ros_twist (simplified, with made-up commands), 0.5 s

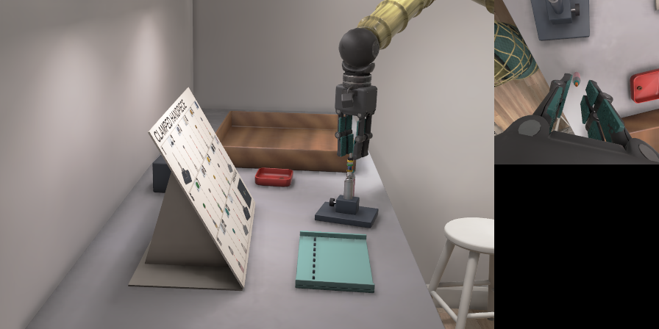R 532 -445 119, -1 -1 -100, 59 -80 0, 28. Camera 1080 918 497, -21 -94 -28, -98 21 2

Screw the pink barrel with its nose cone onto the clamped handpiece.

twist: {linear: {x: -0.001, y: 0.001, z: -0.013}, angular: {x: 0.00, y: 0.00, z: 0.00}}
gripper: {position: 0.028}
